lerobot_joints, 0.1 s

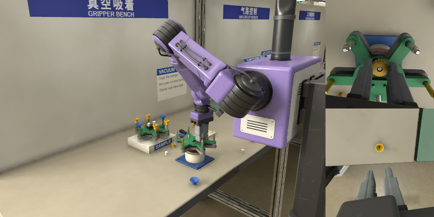R joints 126 128 74 112 -51 -141 34, 248 -604 196, 0 0 -100, 8 -100 0, 18. L joints 127 7 49 119 -52 -53 91, 350 13 125, 1 0 -100, 20 98 1, 25. Torso joints 835. Base. Camera -254 926 585, 64 -71 -29, -75 -67 -3
{"right_j1.pos": 125.7, "right_j2.pos": 128.2, "right_j3.pos": 73.5, "right_j4.pos": 112.2, "right_j5.pos": -51.3, "right_j6.pos": -140.5, "right_j7.pos": 34.3, "right_grip.pos": 19, "left_j1.pos": 127.4, "left_j2.pos": 6.6, "left_j3.pos": 48.7, "left_j4.pos": 119.2, "left_j5.pos": -51.8, "left_j6.pos": -52.8, "left_j7.pos": 90.5, "left_grip.pos": 27, "t1.pos": 834.6, "forward.pos": 0.0, "left.pos": 0.0, "turn_left.pos": 0.0}

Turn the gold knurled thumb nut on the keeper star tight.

{"right_j1.pos": 125.8, "right_j2.pos": 128.2, "right_j3.pos": 73.4, "right_j4.pos": 112.3, "right_j5.pos": -51.5, "right_j6.pos": -140.5, "right_j7.pos": 34.2, "right_grip.pos": 19, "left_j1.pos": 120.5, "left_j2.pos": 12.1, "left_j3.pos": 53.5, "left_j4.pos": 118.9, "left_j5.pos": -56.7, "left_j6.pos": -60.8, "left_j7.pos": 58.9, "left_grip.pos": 23, "t1.pos": 835.4, "forward.pos": 0.1, "left.pos": 0.0, "turn_left.pos": 0.0}
